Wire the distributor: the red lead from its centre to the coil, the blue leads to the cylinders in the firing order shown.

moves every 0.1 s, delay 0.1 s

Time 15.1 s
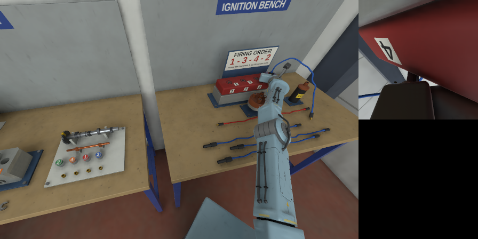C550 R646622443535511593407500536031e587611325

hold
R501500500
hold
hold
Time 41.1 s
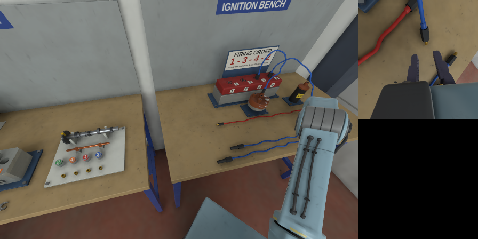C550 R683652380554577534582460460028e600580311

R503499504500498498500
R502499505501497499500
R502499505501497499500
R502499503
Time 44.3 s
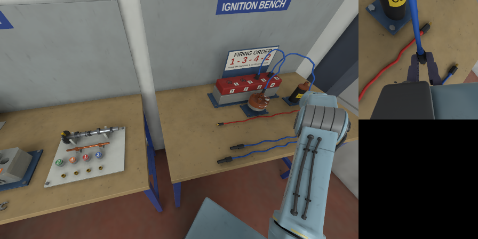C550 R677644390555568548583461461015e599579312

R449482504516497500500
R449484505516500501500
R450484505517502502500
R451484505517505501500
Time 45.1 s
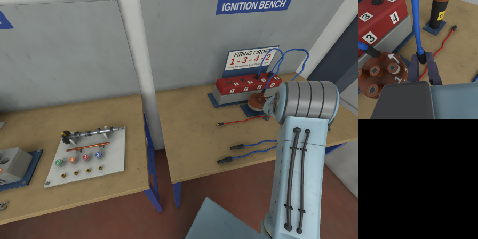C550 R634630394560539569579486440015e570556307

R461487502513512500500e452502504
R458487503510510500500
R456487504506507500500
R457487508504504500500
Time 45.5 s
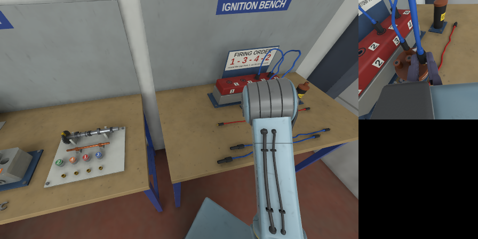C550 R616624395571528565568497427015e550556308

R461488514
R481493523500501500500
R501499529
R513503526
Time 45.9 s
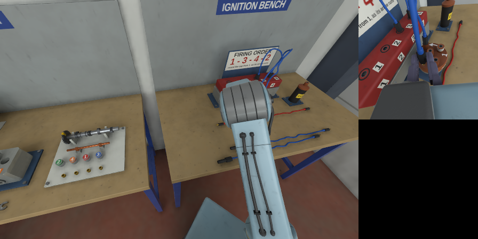C550 R604620402573527563566499425015e538558308

R515503518
R510501509
hold
hold
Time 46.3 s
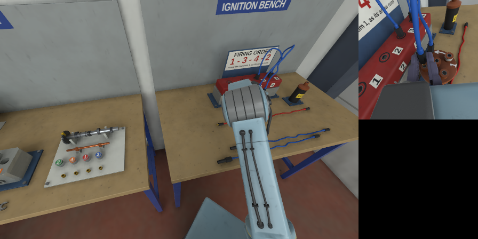C550 R609621409573527563566499425015e541565313

hold
R501505500502500497500
R501510501504500495500
R500512502
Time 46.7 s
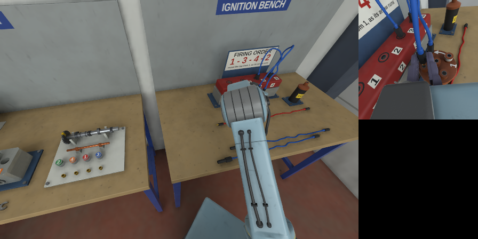C550 R609623409573523564566499425015e541565314

R500510500
R501510499
R500511500
R501513500500500501500
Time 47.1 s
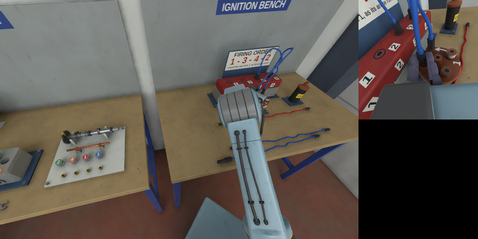C550 R609627409574521564566499425015e540569316

R501514500499500502500
R501517500
R501517500499500502500
hold
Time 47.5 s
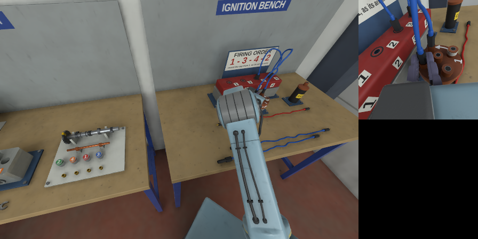C550 R609628410574520565566499425015e540571318

hold
R501512500
R501506500498500502500
R501502500499500501500
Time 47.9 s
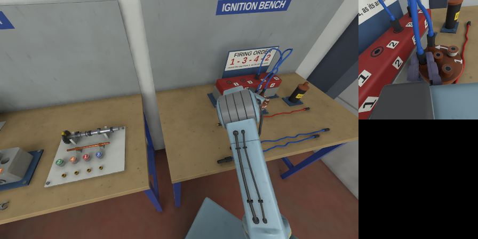C550 R609628409573520565566499425015e540571317

R501498500
hold
hold
hold
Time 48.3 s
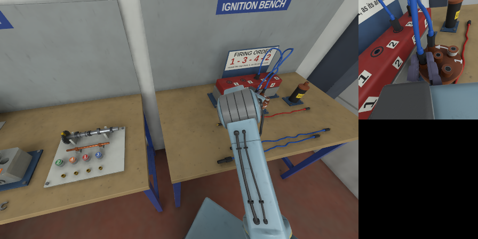C550 R609628409573521565566500425015e540570316

R500498500500500499510
R500498500500500499509
hold
hold
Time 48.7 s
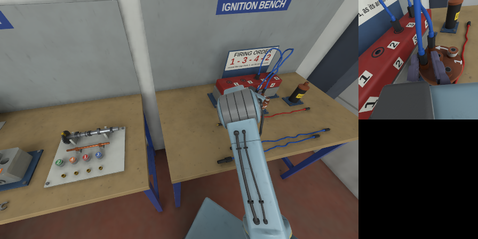C550 R609628409573521565566499425024e540570316

hold
R499502501
R499503501
hold
hold
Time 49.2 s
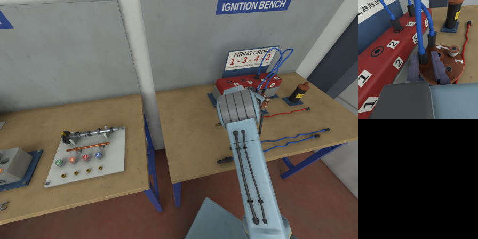C550 R609628409573521565566499425024e540571317

hold
R494496496
R487493490501500501500
R480491485503499506500
R476493483504498512505
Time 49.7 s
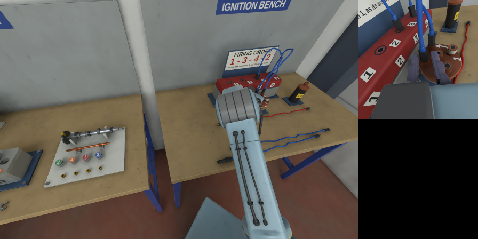C550 R606627407573520565566500425024e538568315

R477498484506496519500
R478504488507494524500
R480507490506493526500
R478508490503492528500
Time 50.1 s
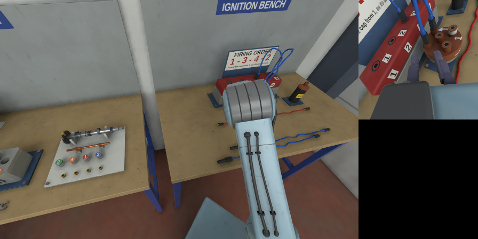C550 R596626401563532571567524430029e540556307

R478509489499492528500
R478510489496492527500
R477509489493492527500
R478510489490492526500
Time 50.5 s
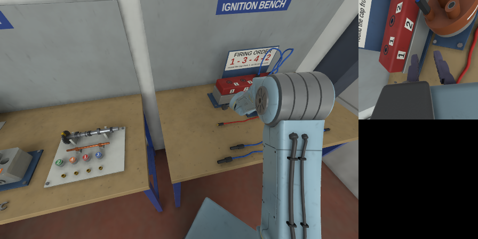C550 R586630396537553577559551437029e555546299

R479510488487493525500
R480510488484493524500
R480509489482494523500
R481510488479495522500
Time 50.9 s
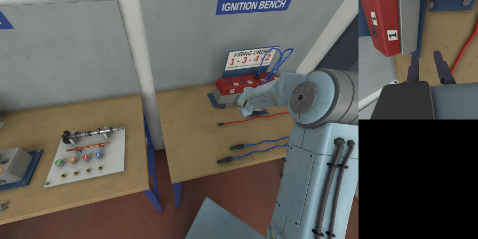C550 R576634391506574567544559432029e567543295

R482510488478496520500
R483510489477497519500
R485509489476498518500
R485509489476498517500
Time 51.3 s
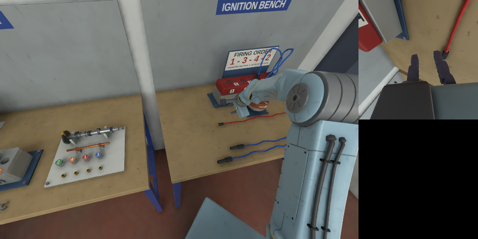C550 R568638386477588541531546417029e568546299

R486509489475499516500
R488510490475500514500
R489512490476500513500
R489514491479500511500
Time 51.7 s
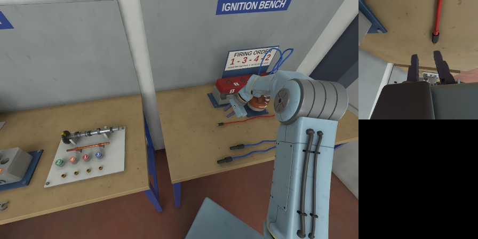C550 R562641381456589507524520405029e570556307

R490514493486500507500
R492512494493500504500
R496508496497500502500
hold
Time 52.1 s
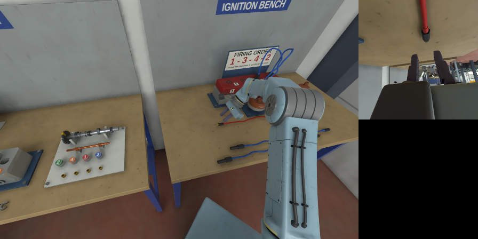C550 R558647377446583488522501402029e571565313

hold
hold
R500506498
R501513496
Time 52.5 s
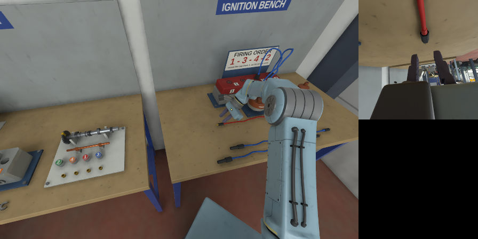C550 R558648377445583487522500402029e571566313

R501518495
R501520496
R500516498
R500511500
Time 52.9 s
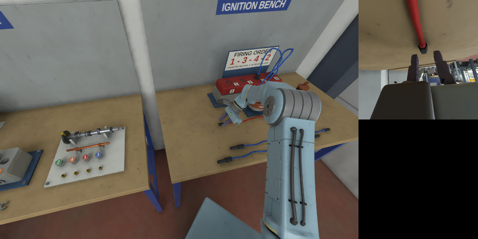C550 R558655375445583488522500402029e572568315

R500505500
hold
hold
R500500500500500500471
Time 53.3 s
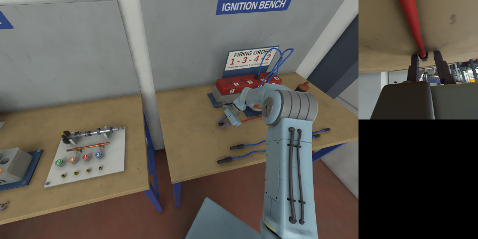C550 R558658375445583488522500402029e572569315

hold
hold
hold
hold
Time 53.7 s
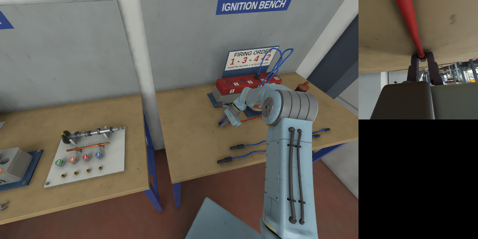C550 R558658375445583488522500402016e572569315

hold
hold
hold
R501491498
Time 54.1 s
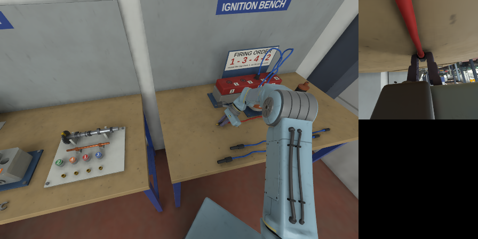C550 R558658375445583488522500402015e572569315

R503481495501500500500
R507469490504498499500
R511461484508496498500
R515458479514494496500
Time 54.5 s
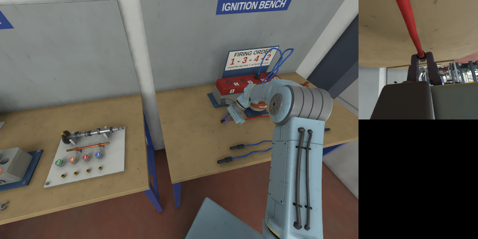C550 R560648372446584490524504403015e573563311

R517459476520492494500
R518461475523490493500
R519462474524488491500
R519462474524488489500
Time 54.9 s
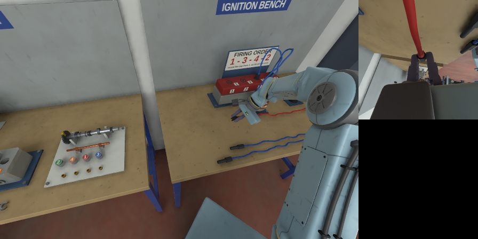C550 R568630361454588510538530412015e574542293

R518461474523488488500
R519461474523488486500
R519462475522489485500
R519461474521489484500
